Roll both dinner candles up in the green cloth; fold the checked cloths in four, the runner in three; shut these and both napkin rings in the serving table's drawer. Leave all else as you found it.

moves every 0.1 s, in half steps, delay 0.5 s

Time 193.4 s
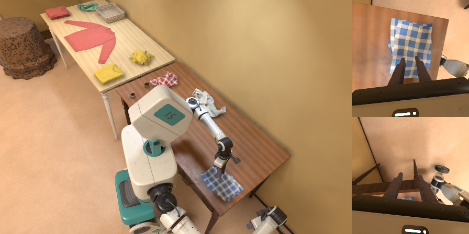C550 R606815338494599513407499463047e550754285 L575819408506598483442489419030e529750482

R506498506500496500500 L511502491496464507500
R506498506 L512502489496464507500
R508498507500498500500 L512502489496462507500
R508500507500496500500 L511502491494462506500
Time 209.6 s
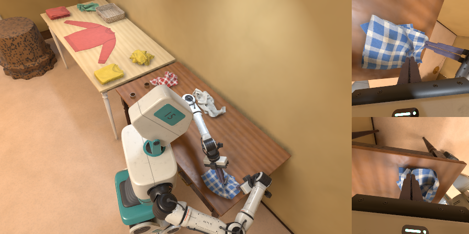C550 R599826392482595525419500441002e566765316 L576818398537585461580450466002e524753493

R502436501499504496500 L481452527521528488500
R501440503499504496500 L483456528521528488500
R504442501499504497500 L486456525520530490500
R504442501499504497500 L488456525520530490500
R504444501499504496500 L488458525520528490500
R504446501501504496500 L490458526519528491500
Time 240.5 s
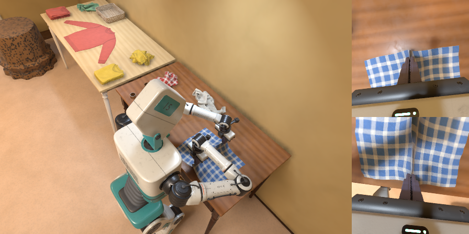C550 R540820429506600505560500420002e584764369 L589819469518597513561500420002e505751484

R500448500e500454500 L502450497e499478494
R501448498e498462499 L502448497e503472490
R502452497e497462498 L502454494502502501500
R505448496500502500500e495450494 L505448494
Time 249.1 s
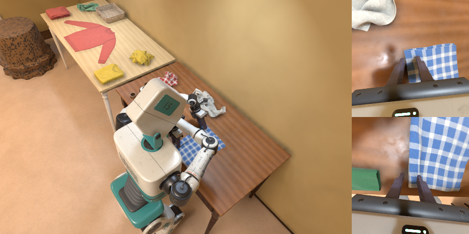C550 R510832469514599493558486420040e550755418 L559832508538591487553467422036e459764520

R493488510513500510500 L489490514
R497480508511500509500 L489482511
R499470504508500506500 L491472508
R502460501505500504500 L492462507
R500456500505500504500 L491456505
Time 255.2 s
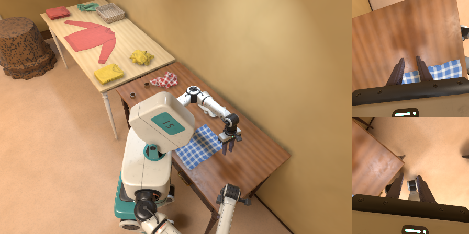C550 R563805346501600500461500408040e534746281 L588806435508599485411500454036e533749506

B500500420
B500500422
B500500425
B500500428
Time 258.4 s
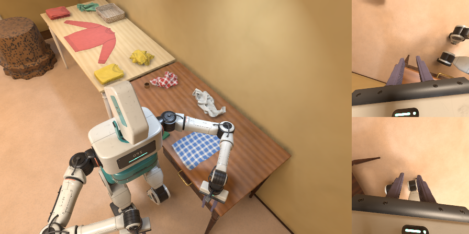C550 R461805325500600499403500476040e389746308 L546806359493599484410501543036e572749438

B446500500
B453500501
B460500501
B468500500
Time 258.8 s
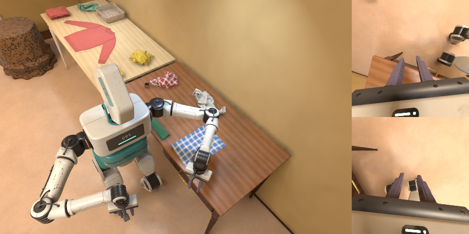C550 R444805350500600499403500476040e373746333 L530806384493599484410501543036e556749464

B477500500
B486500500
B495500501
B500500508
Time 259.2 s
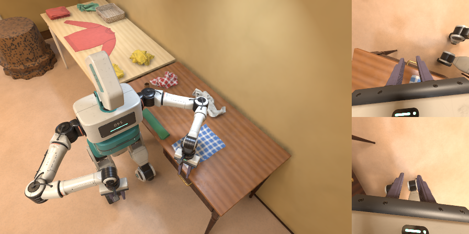C550 R431805370500600499403500476040e357746356 L516806405493599484410501543036e540749487

B501500520
R502500501 L502500501 B500500534
R500500503500498500500 L502498504 B499500547
R502500501 B499500557
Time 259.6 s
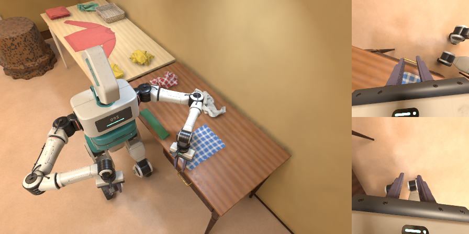C550 R427805376500600499403500476040e353746362 L512806411493599484410501543036e536749493

B499500565
B500500571
L501500501 B500500574
R501500501 B500500574
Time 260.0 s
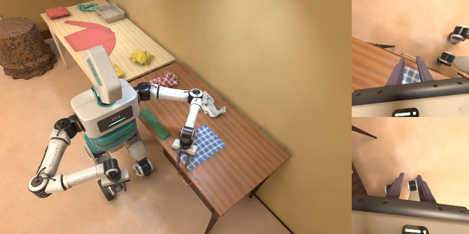C550 R435805378500600499405500468040e360746359 L518806419494599484407501536036e535749500

B500500571
B500500566
B500500559
R499500498 B500500549
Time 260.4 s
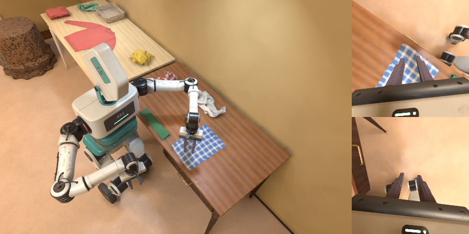C550 R455805387500600499414500449040e385746353 L528805444498599483401501517036e529749526

L499500498 B500500538
B500500525
R499500498 L499500498 B500500512
L498500496
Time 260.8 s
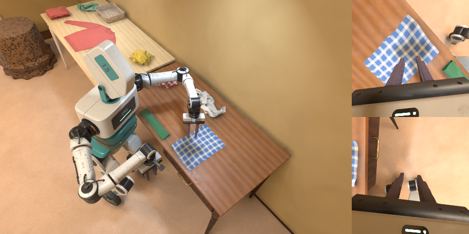C550 R475805400500600499426500432040e414746353 L534806471501599483400501496036e517749553

R499500498
hold
hold
R519528505509504490497
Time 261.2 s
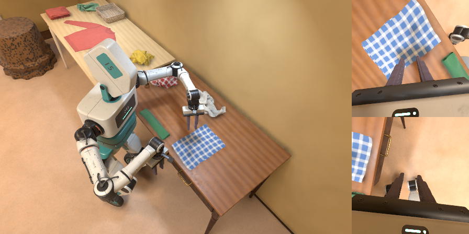C550 R483805408501600499434500425040e429746355 L534806485503598483401501485036e508749566

R539556510519506477496
R543568511522508474500
R546566512524508473497
R546566513524508473500
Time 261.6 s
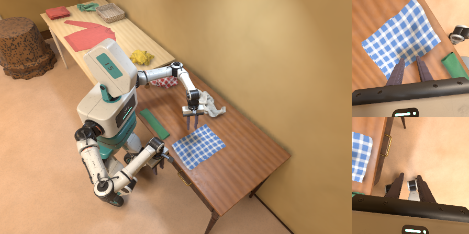C550 R482805408501600500434500425040e430746355 L534806484503599483401501485036e508749566

R546568512524508473500
R546568512524508473500
R546566512524508473496
R546566512526506474500
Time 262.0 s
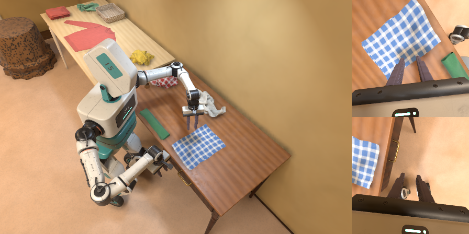C550 R490817410516598512432519430034e424753352 L534805484503599483401501485036e508749566

R546566512526506474500e479544506
R546566512526508474500e485544510
R542562513523506476500
R526540507514504486500
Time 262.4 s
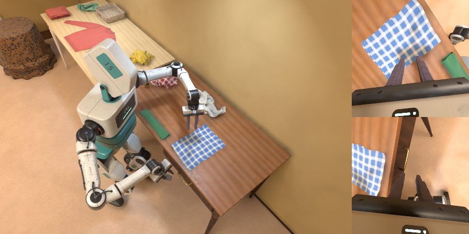C550 R500831413535590527434544439030e416764351 L534805484503599483401501485036e508749566

R509514501506502493497
R503500501501500497497
R500500500500500500497
hold
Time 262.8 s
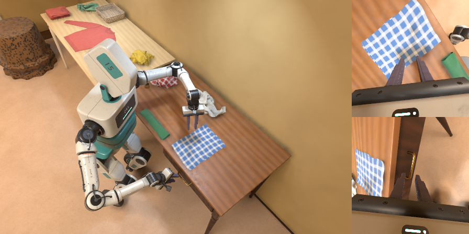C550 R510846415552575541441566453030e412773352 L534805484503599483401501485036e508749566

hold
hold
R512516504500500500503
R525532507500500500505
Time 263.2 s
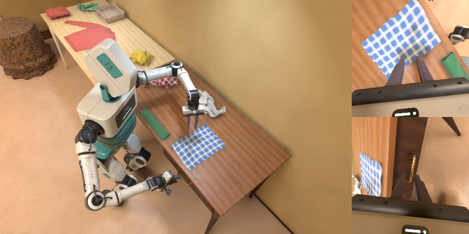C550 R512849416556571544445571456027e411777354 L534805484503599483401501485036e508749566

R526536511
R523530510
R520526511
R517524510
R515520509
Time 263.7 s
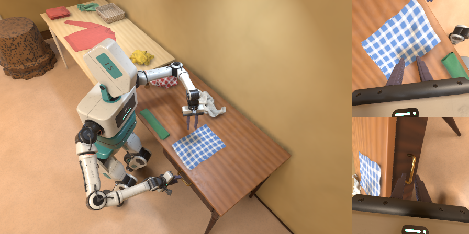C550 R514851416556571544444571457027e412778354 L534805484503599483401501485036e508749566

R513516510
R510512509
R509508505
R505504502
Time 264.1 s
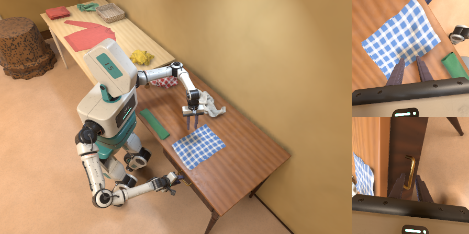C550 R519858419555571544444571457032e418783358 L534806484503599483401501485036e508749566

hold
hold
R500500500500500500468
hold
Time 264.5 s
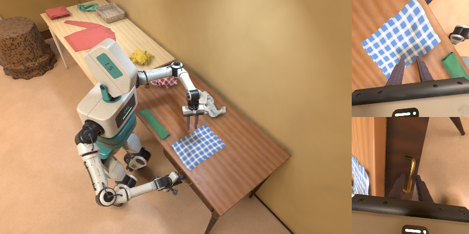C550 R521861421555571544444571457032e421785361 L534806484503599483401501485036e508749566

hold
hold
hold
hold
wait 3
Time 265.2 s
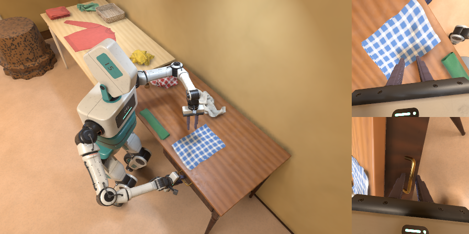C550 R522862421556571544444571457022e421785362 L534806484503599483401501485036e508749566

hold
R499498498
R496498495
R491498493
R487498488
R481498484
R475498480498500501500
R469498476 L497498497
R468498474
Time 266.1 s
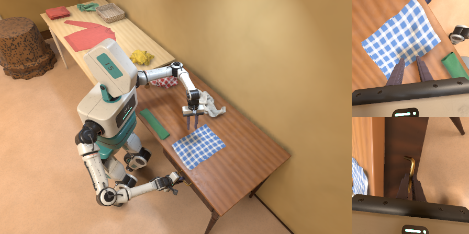C550 R522862421555571544444571457011e421785362 L534806484503599483401500485036e508749566

R468498474 L498498501
R468498474
R465498471
R461498468
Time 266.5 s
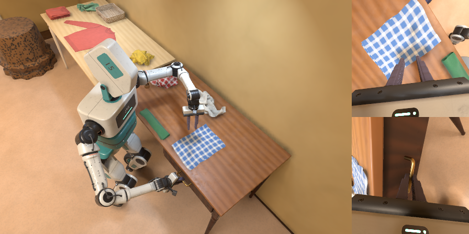C550 R520862420556570544445571457011e419785361 L534806484503599483401500485036e508749566

R459498467
R455498464
R454498462
R452500461
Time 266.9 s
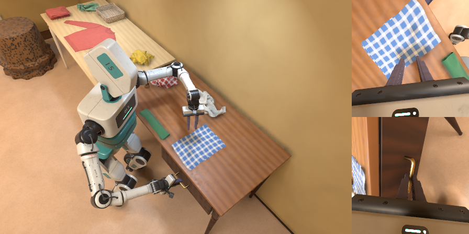C550 R516862417556570544445572457011e415784358 L534806484503599483401500485036e508749566

R451500459
R448500456
R445500455
R444500452
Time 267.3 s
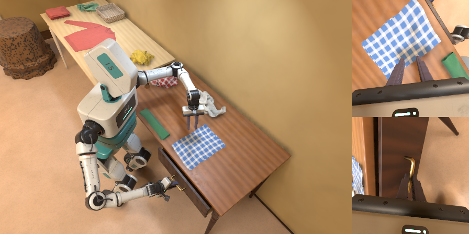C550 R509862412556570544445572457011e409782355 L534806484503599483401500485036e508749566

R441500451
R440500449
R440500447
R436500444
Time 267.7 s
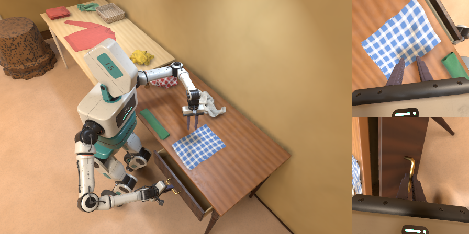C550 R502862406556570545445572458011e401780353 L534806484503599483401500485036e508749566

R446500451
R468500468
hold
hold
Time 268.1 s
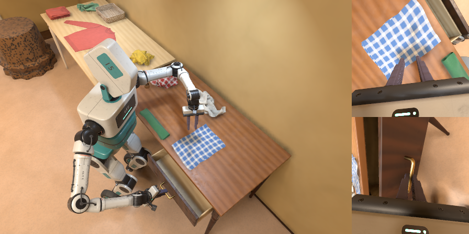C550 R492862399556569545445572458011e391776351 L534806484503599483401500485036e508749566

hold
R489500483
R485500480
R480500478
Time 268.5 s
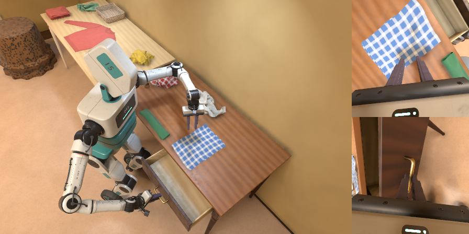C550 R483862392556570545445572458011e384773350 L534806484503599483401500485036e508749566

R479500474
R479500474
R479500476
R479500476
R479500476
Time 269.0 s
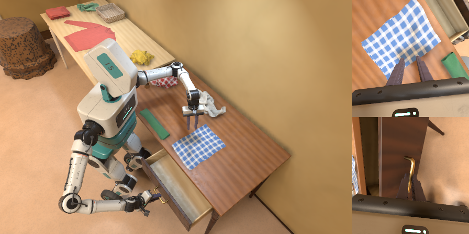C550 R483862392556570545445572457011e384773350 L534806484503599483401500485036e508749566

R479500476
R479500476
R479500476
R479500476
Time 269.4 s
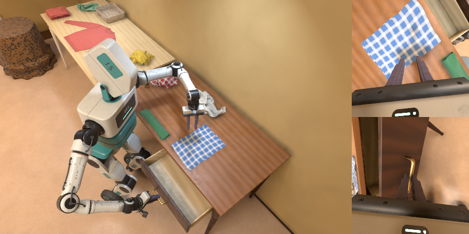C550 R481862391556570545445572458011e382772350 L534806484503599483401500485036e508749566

R479498476
R479498476
R479498476
R479498476
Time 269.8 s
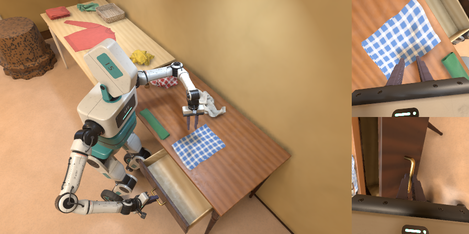C550 R479862389556570545445572458010e380771350 L534806484503599483401500485036e508749566

R477498475
R477498475
R479498476
R480498478
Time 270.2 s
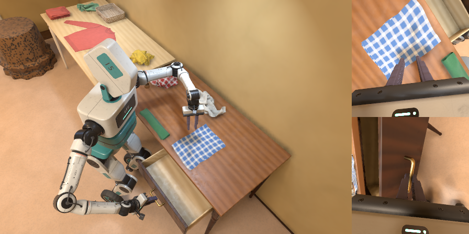C550 R477862388556570545445572458011e379770349 L534806484503599483401500485036e508749566

R479498476
R479498476
R479498476
R479498476
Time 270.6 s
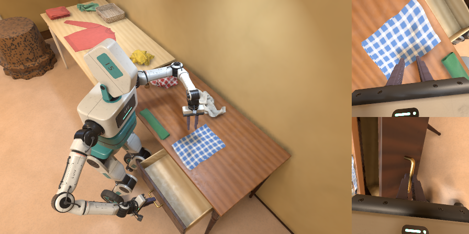C550 R475862386556570545445572458010e377769349 L534806484503599483401500485036e508749566

R479498476
R479498476
R479498476
R478498477
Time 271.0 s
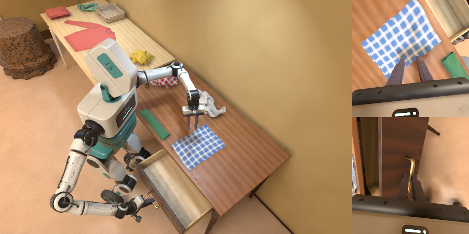C550 R473862384556569545445572458010e376768349 L534806484503599483401500485036e508749566

R478498477
R478498477
R479498476
R479498476
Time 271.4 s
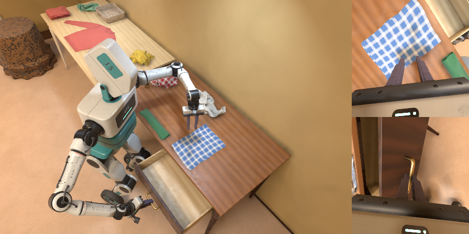C550 R471862383556569545445572458010e375768349 L534806484503599483401500485036e508749566

R479498476
R478496477
R478496477
R479496476
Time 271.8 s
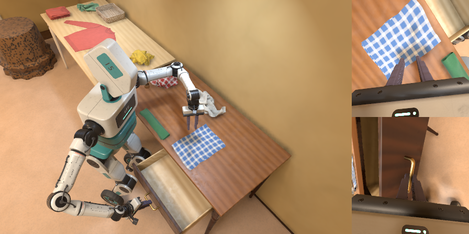C550 R469862382556569545445572458010e373766349 L534806484503599483401500485036e508749566

R479496476
R479496476
R479496476
R480496478
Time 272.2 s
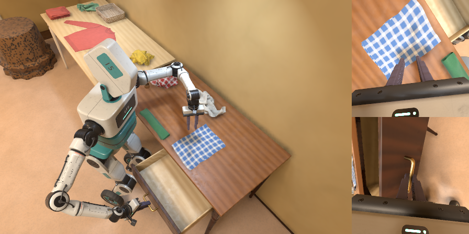C550 R467862380556570545445572458011e372765350 L534806484503599483401500485036e508749566

R480496478
R479496476
R478496477
R478496477
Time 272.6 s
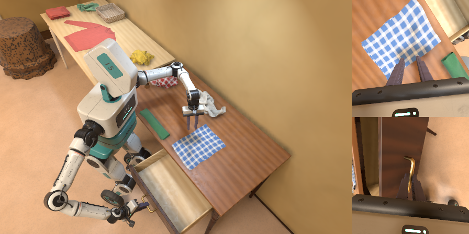C550 R465862379556570545445572458010e371764350 L534806484503599483401500485036e508749566

R479496476
R479496476
R479496476
R478496477
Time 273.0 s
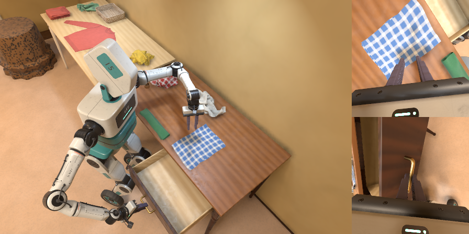C550 R463862377556570545445572458010e370763350 L534806484503599483401500485036e508749566

R478496477
R480496478
R480496478
R478496477
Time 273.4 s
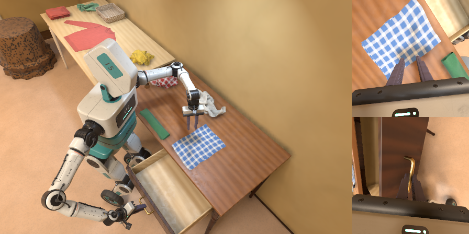C550 R461862375556570545445572458010e369762350 L534806484503599483401500485036e508749566

R478494477
R480494478
R480494478
R478494477
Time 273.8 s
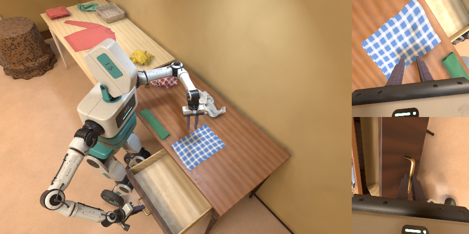C550 R459862374556570545445572458010e369761350 L534806484503599483401500485036e508749566

R478494477
R480494478
R480494478
R478494477
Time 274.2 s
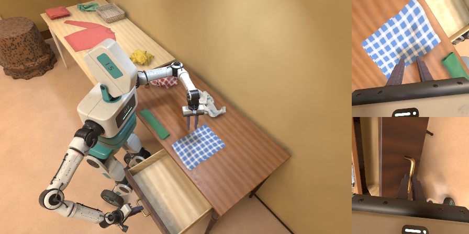C550 R457862373556570545445572458011e368760350 L534806484503599483401500485036e508749566

R478494477
R478494479
R478494477
R474494474
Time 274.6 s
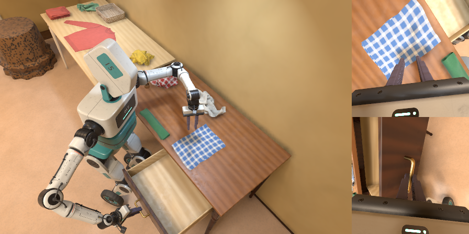C550 R455862371556570545445572458010e367759350 L534806484503599483401500485036e508749566

R498500501500500500500
hold
hold
hold
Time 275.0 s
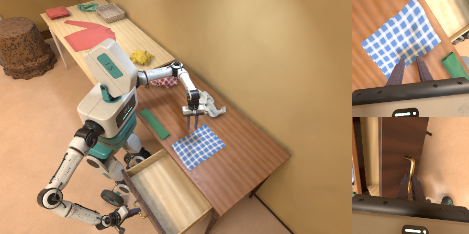C550 R453862370556570545445572458011e367758350 L534806484503599483401500485036e508749566

R497500499 L499500503
R498500501500500500519
hold
hold
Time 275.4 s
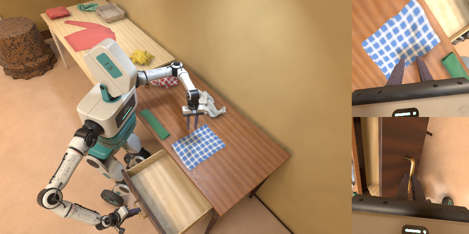C550 R453862370557569545445572458011e367758350 L534805484503599483401501486036e508749566

hold
R497498499 L501500497
R490490491
R477478481
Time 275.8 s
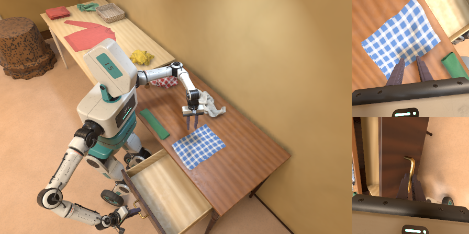C550 R453862370557569545445572458010e367758350 L534806484503599483401501485036e508749566

R471464475
R471454475
R480452482496496500500
R491454495489490500500
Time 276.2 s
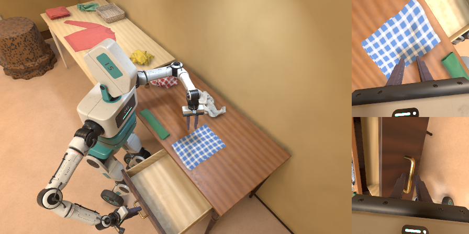C550 R453862370557569545445572458030e367758350 L534806484503599483401501485036e508749566

R503452501485486500500
R506450504483486500500
R509450505481484501500
R509450507480482499500
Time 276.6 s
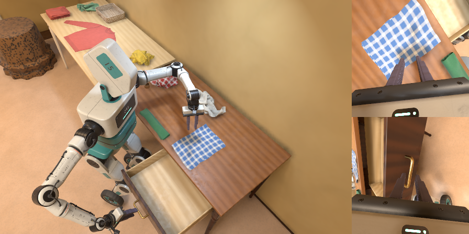C550 R448854365557569545445572458030e365749350 L534806484503599483401501485036e508749566

R510450509480480499500
R512450508481478501500
R515452509481478501500
R513456512481478501500
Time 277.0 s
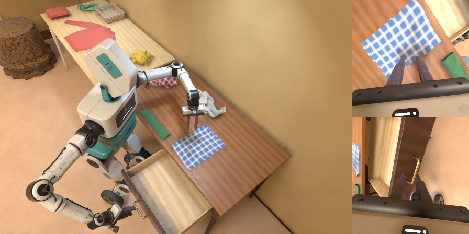C550 R447844365553574542449567446030e363738351 L534806484503599483401501485036e508749566

R513460512481476501500
R515464511481476501500
R517466510481476501500
R518470512480474499500
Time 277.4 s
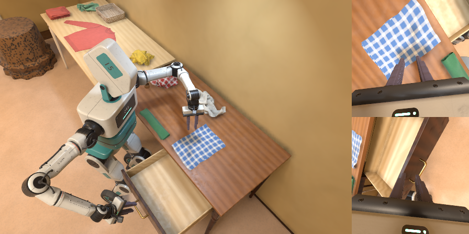C550 R449833366546580537458557429030e364728353 L534806484503599483401501485036e508749566

R521472515481474497500
R524472516482474499503
R527472519482472499500
R529474518480470499500
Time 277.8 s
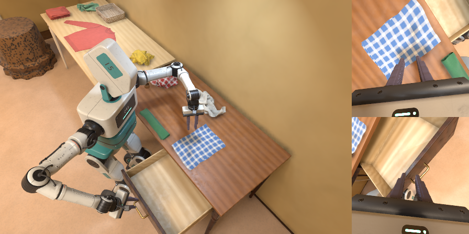C550 R452824369539586532472545415030e367720354 L534806484503599483401501485036e508749566

R532474520480470499500
R535476522482472499500
R538476525483470500500
R541478527483470500500
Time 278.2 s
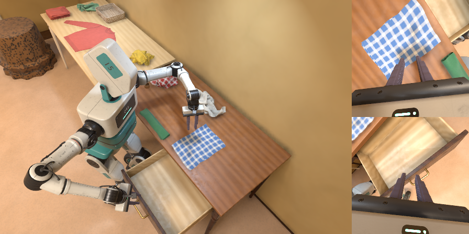C550 R457818372534590526490532406030e371715355 L534806484503599483401501485036e508749566

R544478528483470500500
R544480529483468500500
R547482531484468502500
R550484532484468502503e563496511
